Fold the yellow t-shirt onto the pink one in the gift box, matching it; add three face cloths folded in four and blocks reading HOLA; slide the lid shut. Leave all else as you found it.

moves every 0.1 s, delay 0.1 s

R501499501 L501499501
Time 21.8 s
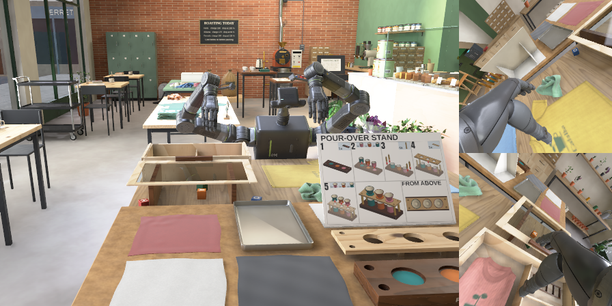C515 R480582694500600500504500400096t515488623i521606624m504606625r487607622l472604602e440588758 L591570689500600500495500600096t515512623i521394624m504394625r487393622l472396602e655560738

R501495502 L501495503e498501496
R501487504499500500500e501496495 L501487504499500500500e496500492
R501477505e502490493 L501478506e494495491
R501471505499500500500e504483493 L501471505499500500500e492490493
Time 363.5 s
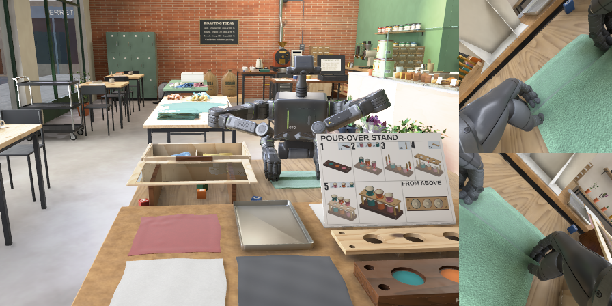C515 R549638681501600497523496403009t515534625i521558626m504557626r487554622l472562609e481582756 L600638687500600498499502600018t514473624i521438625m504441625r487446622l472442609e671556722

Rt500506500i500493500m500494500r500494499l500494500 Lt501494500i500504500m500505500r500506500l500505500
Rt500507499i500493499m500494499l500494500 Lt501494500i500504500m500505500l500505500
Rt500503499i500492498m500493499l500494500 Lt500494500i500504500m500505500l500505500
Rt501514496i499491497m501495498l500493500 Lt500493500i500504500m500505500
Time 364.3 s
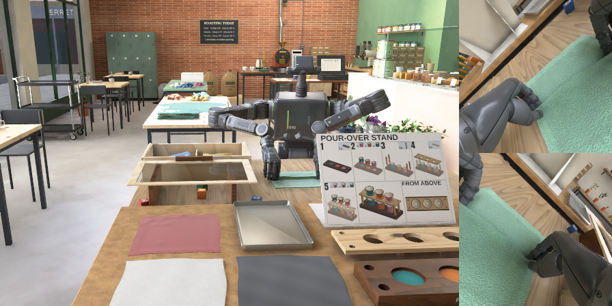C515 R549638681501600497523496403000t515538625i524550626m502550625r487547621l472549610e481582756 L600637687500600497499503600004t515467625i521446626m504449626r487453622l472451609e671556722

Ri495475488m503488494 Lt501493499i500503499m500502499
Ri496475487 L501503502t502476492i499511495m501506496
Rt507543475m502487493 Lt505461482i498519491m501510494
R499503501i496475487 Lt507453474i498524487m501514492
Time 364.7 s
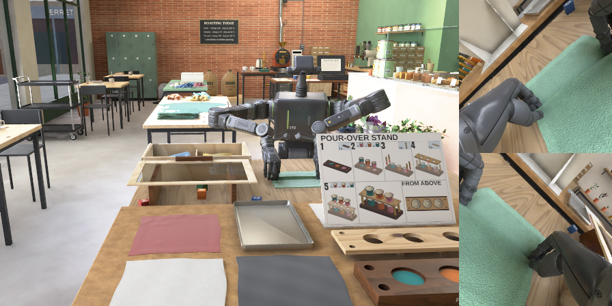C515 R549638681501600496523496403000t516539624i523551626m507551626r487547621l472548610e481582756 L600637687500600497499503600001t515465625i521449626m504450626r487453622l472451609e671556722

L501502501
hold
hold
Ri497473486
L501503500
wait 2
L501502501
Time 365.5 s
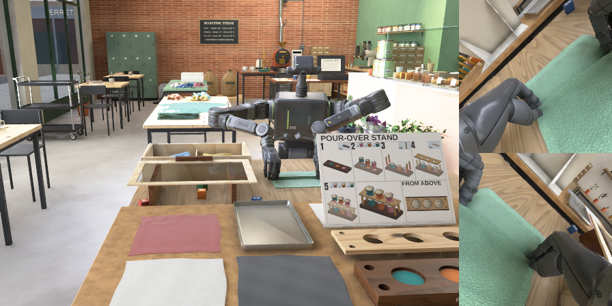C515 R549638681501600496523496403000t514539624i521551626m503550625r487547621l472548610e481582756 L600637687500600497499503600000t515464625i521448626m505449626r487453622l472451609e671556722

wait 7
R498499501 L501499501
R498494501500501501500 L501494500
R498487500 L501487500
R500480500 L501480499
R500476500500501500500 L502477499
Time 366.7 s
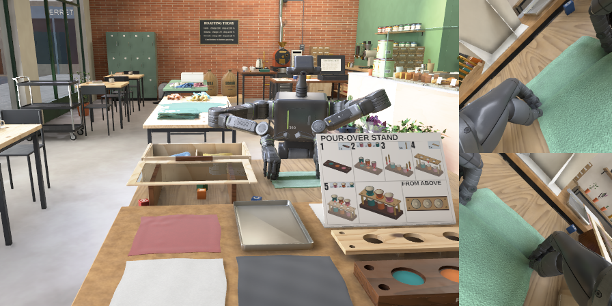C515 R549634681501600497522496403000t514539625i521551626m503550625r487547621l472548610e481580756 L600634687500600498499502600000t515464625i521449626m505449626r487453622l472451609e672554723

R500476500 L502476498
R500477498 L502477497500501500500
R501477496500501501500 L502477494e504489506
R502478493 L503478492e504489506
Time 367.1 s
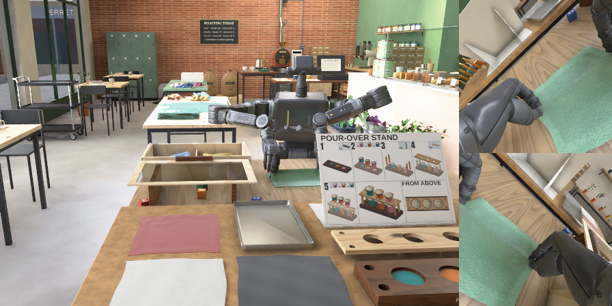C515 R549625680501600497521497402000t514539625i521551626m503550626r487547621l472548610e482576756 L600625685500600497500503600000t515464625i521449626m505449626r487453622l472451609e674550725

R502478491500502500500 L503479489499501500500e505492505
R502478489499502500500 L503479487499502500500e504494504
R503479489499502500500 L504480485499502500500e505495504
R503481488499502500500 L504480484499502500500
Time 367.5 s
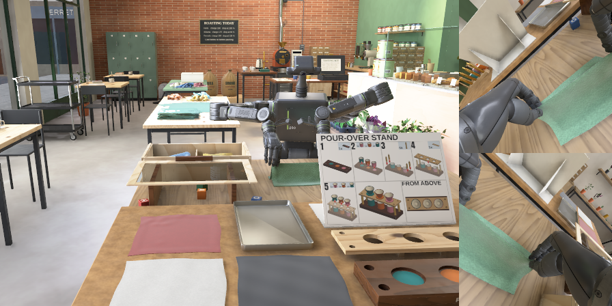C515 R550617675500600496519496402000t514539625i521551626m503550626r487547621l472548610e485572753 L601617680500600496502504600000t515464625i521449626m505449626r487453622l472451609e676547728

R503482487499502500500 L504481484498503500500
R503482486499502500500 L504482484
R504484487498502500500 L504484484498502500500
R504485486498502500500 L505485483498502501500
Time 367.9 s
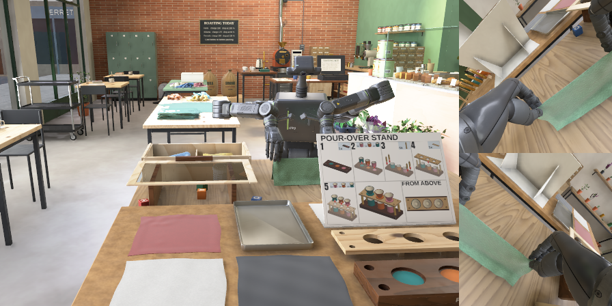C515 R551610670500600495516495401000t514539625i521551626m503550626r487547621l472548610e489570750 L603610673500600495505505600000t515464625i521448626m505449626r487453622l472451609e677546729

R503486486497502500500 L505486482497502501500
R503487486497502500500 L505488483497502500500
R503490488497502500500 L503490485497501500500
R502492491 L502493488498501500500e498498500
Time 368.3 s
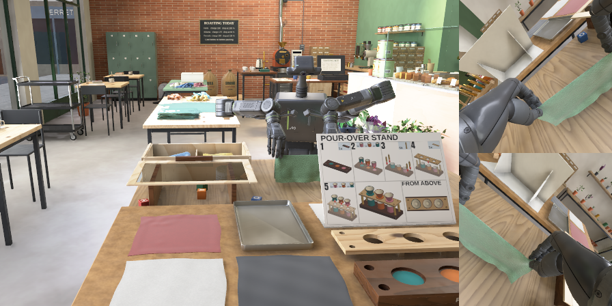C515 R553606665500600492514492401000t514539625i521551626m503550626r487547621l472548610e492568748 L604606667499600492507509599000t515464625i521448626m505449626r487453622l472451609e678546729

R501494494498501499500 L502495492498501500500
L501497497
R500499500 L501498500
hold
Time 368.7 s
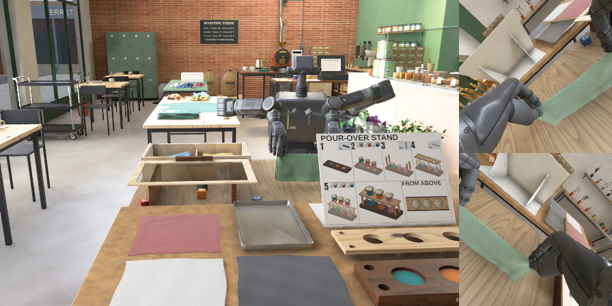C515 R553604662501599490512490401000t514539625i521551626m503550626r487547621l472548610e493568747 L605604664499599490508511599000t515464625i521448626m505449626r487453622l472451609e678545729

hold
hold
hold
hold
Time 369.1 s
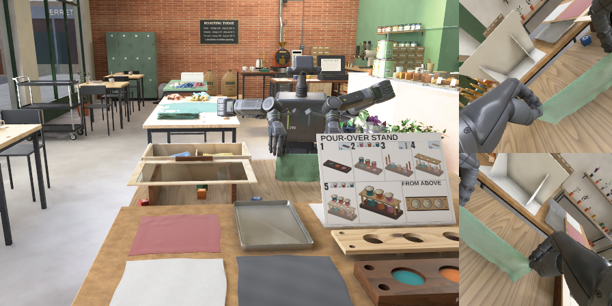C515 R553604662501599490512490401000t514539625i521551626m503550626r487547621l472548610e493568747 L605604664499599489508511599000t515464625i521448626m505449626r487453622l472451609e678545729

Ri497473486
hold
hold
hold
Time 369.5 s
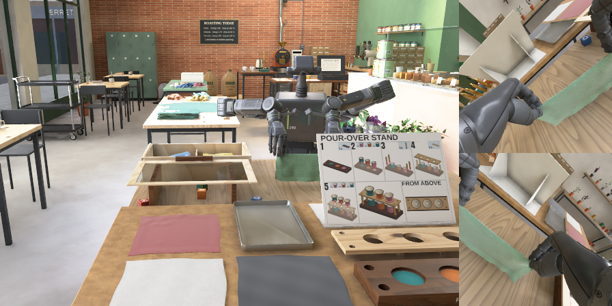C515 R553604662501599490512490401000t514539625i521551626m503550626r487547621l472548610e493568747 L605604664499599489508511599000t515464625i521448626m505449626r487453622l472451609e678545729

hold
hold
hold
hold
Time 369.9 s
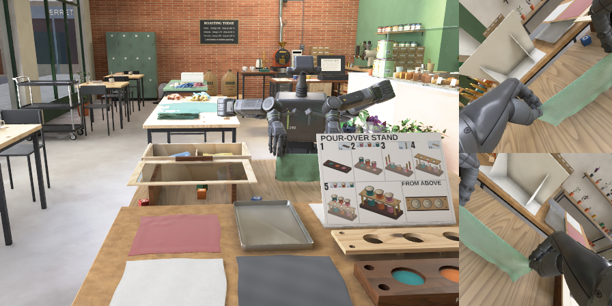C515 R553604662501599490512490401000t514539625i521551626m503550626r487547621l472548610e493568747 L605604664499599489508511599000t515464625i521448626m505449626r487453622l472451609e678545729

hold
hold
hold
hold
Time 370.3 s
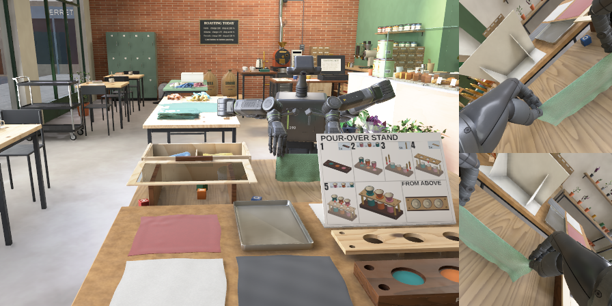C515 R553604662501599490512490401000t514539625i521551626m503550626r487547621l472548610e493568747 L605604664499599489508511599000t515464625i521448626m505449626r487453622l472451609e678545729

hold
hold
hold
hold
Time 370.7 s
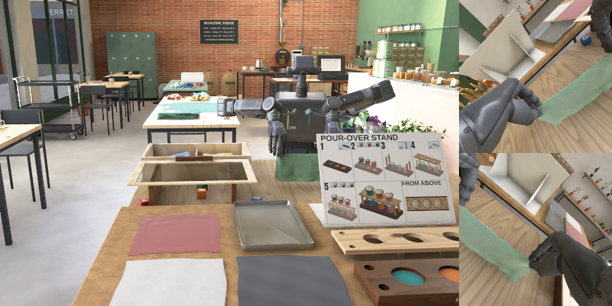C515 R553604662501599490512490401000t514539625i521551626m503550626r487547621l472548610e493568747 L605604664499599489508511599000t515464625i521448626m505449626r487453622l472451609e678545729

hold
hold
hold
hold
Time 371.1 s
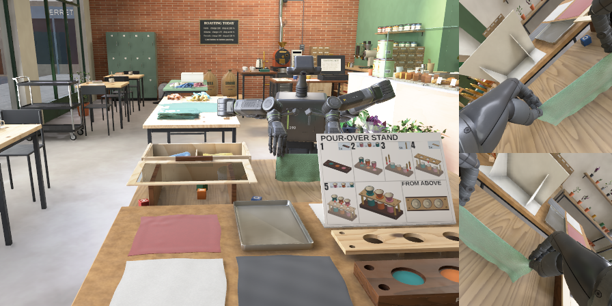C515 R553604662501599490512490401000t514539625i521551626m503550626r487547621l472548610e493568747 L605604664499599489508511599000t515464625i521448626m505449626r487453622l472451609e678545729

hold
hold
hold
hold
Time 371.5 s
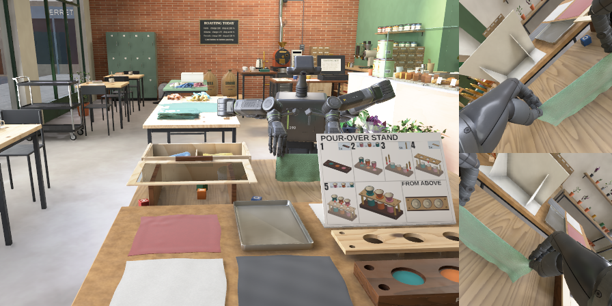C515 R553604662501599490512490401000t514539625i521551626m503550626r487547621l472548610e493568747 L605604664499599489508511599000t515464625i521448626m505449626r487453622l472451609e678545729

hold
R500502503499500501500 L500502503499500500500
R500505506498499501500 L500505505
R501508510498499501500 L499508509498500499500
R501509512497499501500 L499509512497500499500
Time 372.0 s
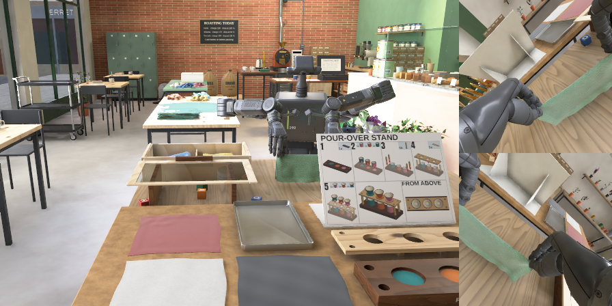C515 R553606663500599488513488402000t514539625i521551626m503550626r487547621l472548610e492568748 L605606664499599489508511599000t515464625i521448626m505449626r487453622l472451609e678546729

R501509515497500501500 L499510515497500499500
R500509517497500500500 L500509517497500500500
R500508519498500500500 L500508518
R499508519498500500500 L500508519498500500500
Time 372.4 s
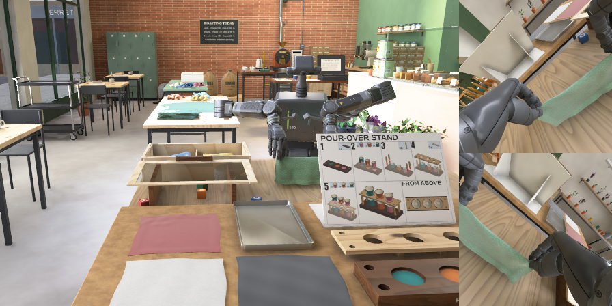C515 R553610670500599484513484402000t514539625i521551626m503550626r487547621l472548610e488570751 L604610671500599484508516598000t515464625i521448626m505449626r487453622l472451609e679547729

R500508518 L500509519498500500500
R500509518499500500500 L501509518e501499501
R500510517499500500500 L501510517499500500500
R500511517499500500500 L500510516499500500500
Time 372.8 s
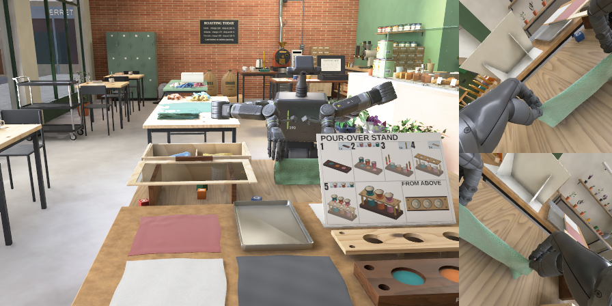C515 R553614676500598482514483402000t514539625i521551626m503550626r487547621l472548610e484573754 L604614677500598482508518598000t515464625i521448626m505449626r487453622l472451609e680547729

R500511516499500500500 L500511516
R500512516 L501512516499500500500
R500512516499500500500 L501512516
R500512516 L500512516499500500500
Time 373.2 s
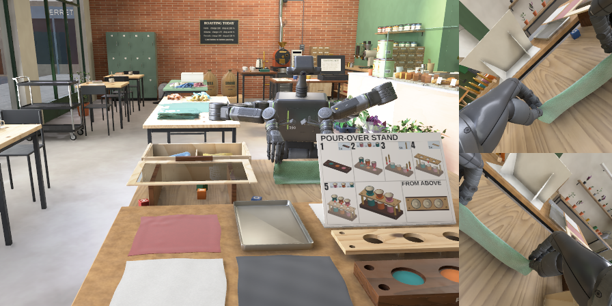C515 R553618681500598481513481403000t514539625i521551626m503550626r487547621l472548610e481575756 L604618683500598481508519598000t515464625i521448626m505449626r487453622l472451609e680549728

R500512516499500500500 L500512516
R500512516 L500512516
R500512516499500500500 L501512516499500500500e495504497
R500511516e495504505 L500511516e494503496
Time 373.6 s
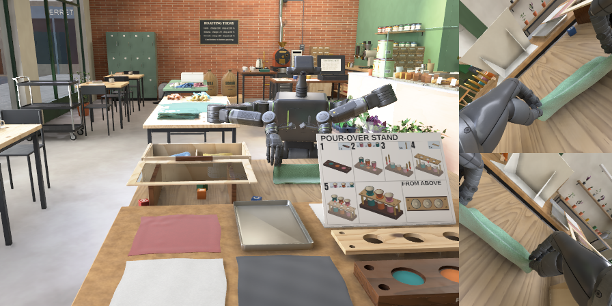C515 R553624687500598480514480403000t514539625i521551626m503550626r487547621l472548610e479578759 L604623689500598480508520598000t515464625i521448626m505449626r487453622l472451609e679551727

R500511517499500501500 L500511517498500500500e495504496
R500510516498500501500 L500511517e494504496
R500511517498500500500 L501512518498500499500e492505495
R500511517498500500500 L500511517498500499500
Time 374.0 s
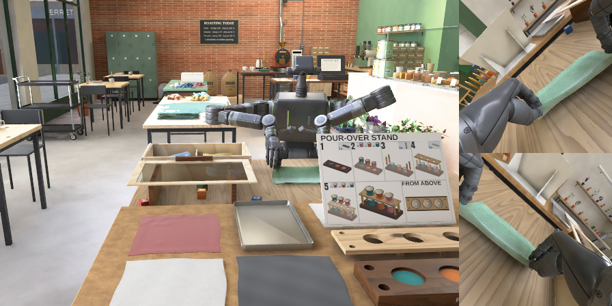C515 R553628693500598478514478403000t514539624i521551626m503550626r487547621l472548610e477581761 L604628695500598478507522597000t515464625i521448626m505449626r487453622l472451609e677552726

R500511517 L500510517498500500500
R500510517499500500500 L500509517
R500509516499500500500 L501509516
R500507514 L501508514
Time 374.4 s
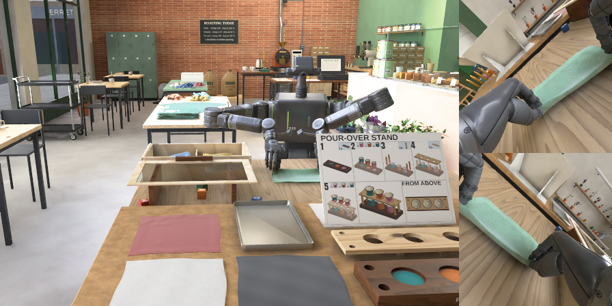C515 R553633700500597476514476404000t514539624i521551626m503550626r487547621l472548610e475584763 L604633701500597476508524597000t515463625i521448626m505449626r487453622l472451609e674555724

R500506510 L501506510
R500504507 L501504508
R500502504 L501502504
hold
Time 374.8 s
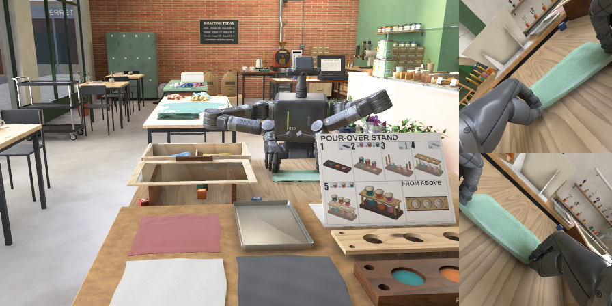C515 R553635703500597476513476404000t514539624i521552626m503550626r487547621l472548610e474585764 L604635705500597476507524597000t515464625i521448626m505449626r487453622l472451609e673557723

hold
hold
Rt506539478i497477488m502489494r500502501l500502500 Lt505461479i498521490m500512493r500498500l500499500
Rt503520490i499494497m501500497r500509501l499510501 Lt502479491i499507496m499501497r500492500l499493501
Rt501496499i499509500m501513500r500514501l499517501 Lt501502498i500490500m499487500r499483500l499483501
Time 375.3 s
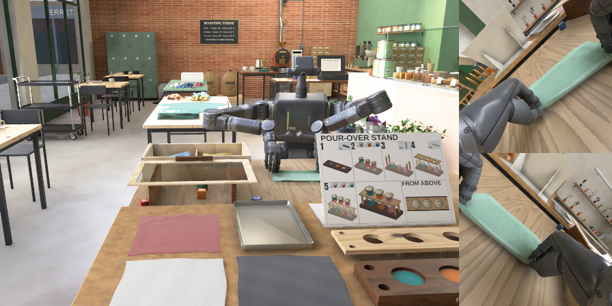C515 R552635704500597476513476404000t514540624i522554626m502552625r487552622l471554610e474585764 L604635705500597476508524597001t515463625i521447626m503447626r487449622l471447610e673557723

Rt501486500i499515499m501515500r500514500l500517500 Lt500510500i500482501m501487500r500485500l500481500
Rt501483501i499515499m502516500r501508499l501509499 Lt500513500i500485499m501485499r501492499
Ri500511499m501508500r500508499l501506499 Li500490499m501492499r501493500l501494499
Rt500496500i500503500m501503500r500506500l501504499 Lt500504500i500499499m500497499
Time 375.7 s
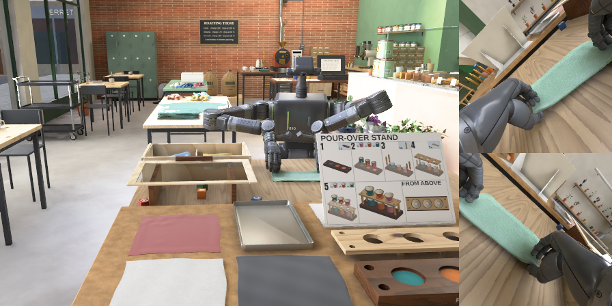C515 R552635703500597476513476404029t515525624i521569625m504568625r487565621l472567610e474585764 L604635705500597476508524597028t515475624i521431625m504432625r488435621l472431609e673557723

Ri500499500
Rm500499500 Lt500499500m500501500
hold
R501499501
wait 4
R501499501
hold
hold
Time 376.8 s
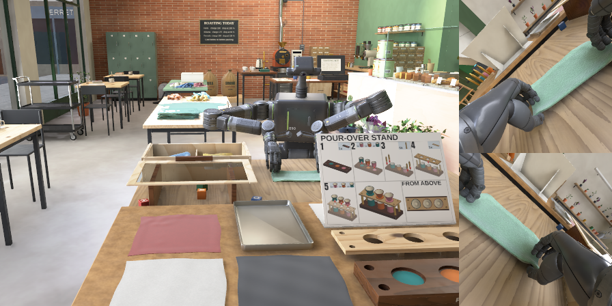C515 R553635704500597476513476404027t515526624i521568625m504568625r487568622l473570609e474585764 L604635705500597476508524597027t515474624i521432625m504433625r488432622l472431609e673557723

hold
R501491501501500500500t500495500i500505500m500505500r500505500l500505500 L500491501501501500500t500506500i500494500m500493500r500493500l501493500
R501482501503501500500e500495500 L500483502503502499500t500507500i500493500e507485507
R502472501505501500500i500504500e502479498 L501475502504503499500e511479513
R501469502506502500500e503474497 L501473501505505499500
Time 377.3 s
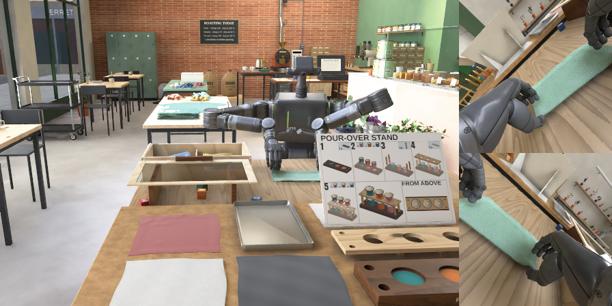C515 R553630704500598479513480403036t515521624i521572625m504572625r487572622l473575609e475582764 L604630705500598479510521597039t515480624i521426625m504426625r488426622l473424609e675552725

R500468501506501500500e502474498 L500475500505507499500
R499471499506501500500e500480500 L498479498505509499500
R497473498506500500500 L495482496505512499500
R495474498506501500500 L494484494505514499500
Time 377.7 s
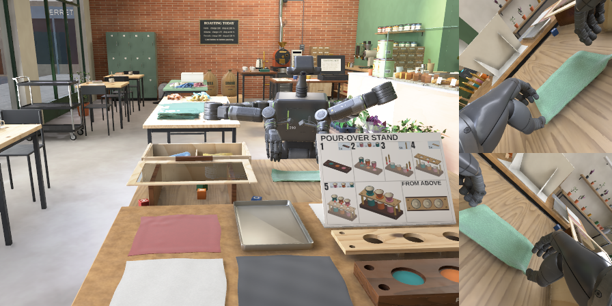C515 R552619704500599487511487401036t515521624i521572625m504572625r487573622l472575609e475573763 L603622705500599486522514597040t515481624i521426625m504426625r488425622l473424609e682547730

R493476499505500500500 L492486494505516499500
R491477498505500500500 L491486493505517500500
R489479497505500500500 L489488492504518500500
R488480497504501500500 L488489491503519499500
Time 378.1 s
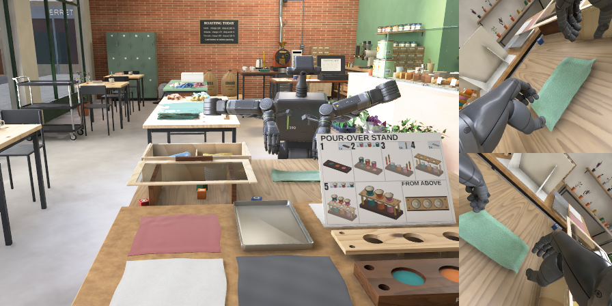C515 R549610703500600495511495401036t515521624i521572625m504572625r487573622l472575609e475568765 L599617702498600493543507590040t515481624i521425625m504426625r488425622l473424609e687546733

R487481497503501500500 L487491491503520499500
R486483497503500500500 L488492491503520499500e498499500
R486483498503500500500 L488494492502519500500
R486484498 L488495493501519500500
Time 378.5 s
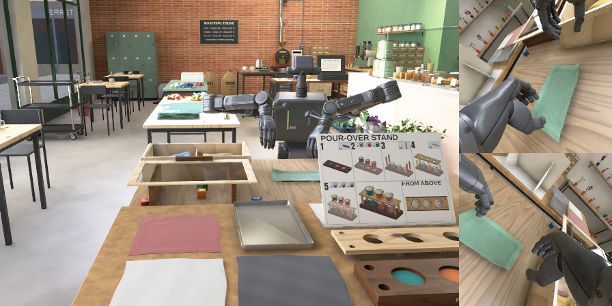C515 R543603701500600500510500401036t515521624i521572625m504572625r487573622l472575609e473566767 L594614698498600498568503573040t515481624i521425625m504426625r488425622l473424609e686546733

R486483499 L489497495500519500500
R486484499500501500500 L489498496500518500500
R485484500 L490499496500517500500
R482484499 L490500496500517500500
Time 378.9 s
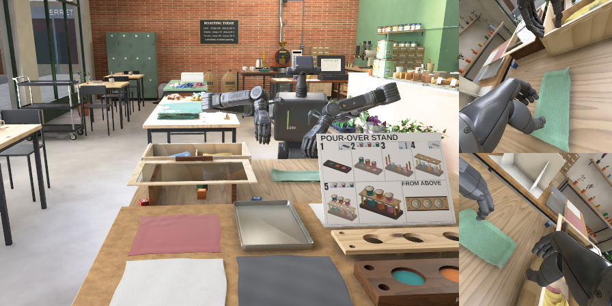C515 R537597701500600500509500400036t515521624i521572625m504572625r487573622l472575609e472565770 L589613696498600499584502555040t515481624i521425625m504426625r488425622l473424609e685549730

R480485500 L490501496499517500500
R480486500500501500500 L489501497499517500500
R478486500 L490501497500517500500e492514492
R477487499 L490501497500518500500e492515491
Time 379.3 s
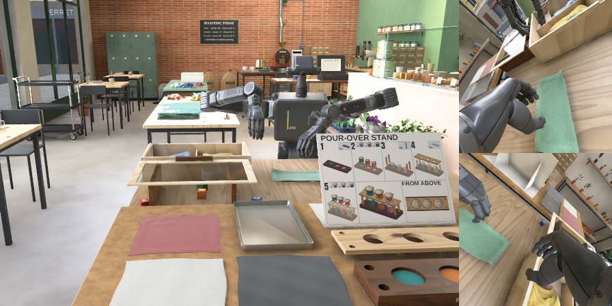C515 R528592700500600500508500400036t515521624i521572625m504572625r487573622l472575609e469565775 L585614694498600499594502534040t515481624i521425625m504426625r488425622l473424609e682555727

R475487499500501500500 L490503498500518500500e489516490
R475488500 L489504498500517500500
R476489500500501500500 L490505498500515500500
R479491500500501501500 L491504498500514501500
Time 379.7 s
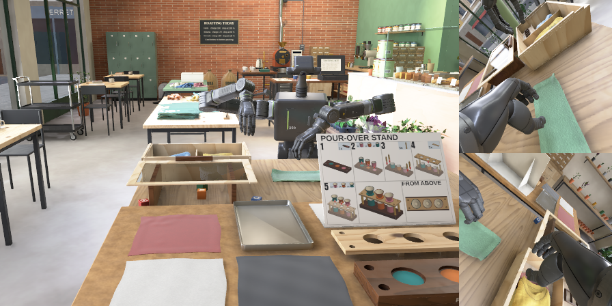C515 R519588700500600500508500400036t515521624i521572625m504572625r487573622l472575609e467565779 L581616693498600500599502515040t515481624i521425625m504426625r488425622l473424609e678561723

R484493501 L494504499500511501500
R489495501 L497502500500508500500
R495497501 L499501500
hold
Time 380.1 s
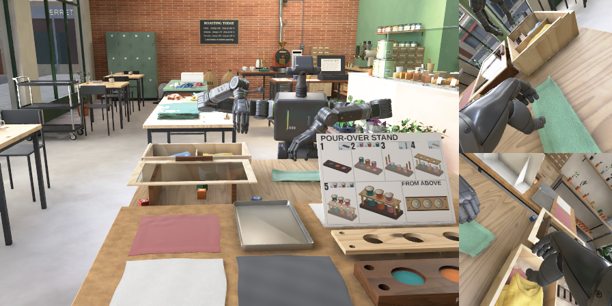C515 R514586699500600500507500400036t515521624i521572625m504572625r487573622l472575609e466565781 L579617692498600500600502503040t515481624i521425625m504426625r488425622l473424609e675565721

L501499501
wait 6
L502504501
L502509501
L502517501
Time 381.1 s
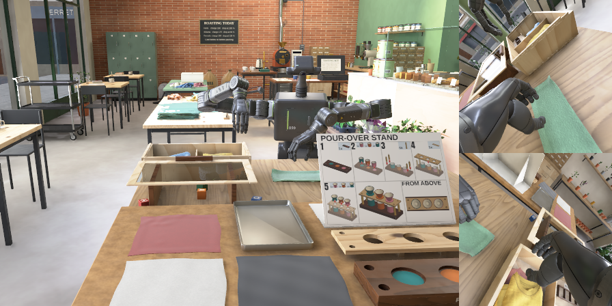C515 R514586699500600500507500400036t515521624i521572625m504572625r487573622l472575609e466565781 L579618692498600500600502503040t515481624i521425625m504426625r488425622l473424609e675566721

L501521501e499509498
Re500497501 L501526501e499511498
L501526501e499512498
L501524501e499513498
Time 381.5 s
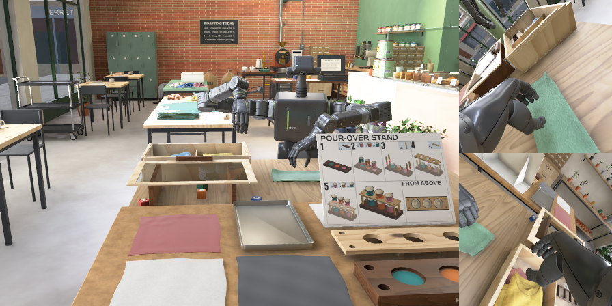C515 R514586699500600500507500400036t515521624i521572625m504572625r487573622l472575609e466565782 L579627692498600500600502503040t515481624i521425625m504426625r488425622l473424609e675570720

L501522501500500501500e499512498
L501516500
L501512501
hold
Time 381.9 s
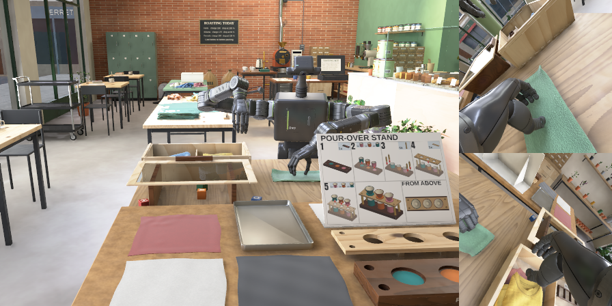C515 R514586699500600500507500400036t515521624i521572625m504572625r487573622l472575609e466565781 L579636692497600500600503503040t515481624i521425625m504426625r488425622l473424609e675574720

hold
hold
L501500501
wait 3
L501501501
Lt500500501
